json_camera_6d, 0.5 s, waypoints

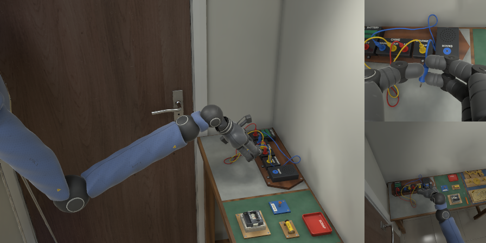R 267 103 1618, 64 46 61, 23 65 -73, 0, tips 0 -13 158, 15 9 160, -15 10 160. Base. Camera 1092, -4 -84 -54
{"arm": {"position": [0.267, 0.103, 1.618], "rotation": [0.731, -0.607, -0.312, 0.228, 0.648, -0.727], "gripper": 0.000, "thumb": [0.000, -0.013, 0.158], "index": [0.015, 0.009, 0.160], "middle": [-0.015, 0.010, 0.160]}, "base": [0.000, 0.000, 0.000]}

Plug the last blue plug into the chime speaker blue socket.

{"arm": {"position": [0.307, 0.117, 1.602], "rotation": [0.213, -0.923, -0.320, 0.421, 0.382, -0.823], "gripper": 0.000, "thumb": [0.000, 0.005, 0.145], "index": [0.015, -0.007, 0.149], "middle": [-0.015, -0.007, 0.150]}, "base": [0.000, 0.000, 0.000]}
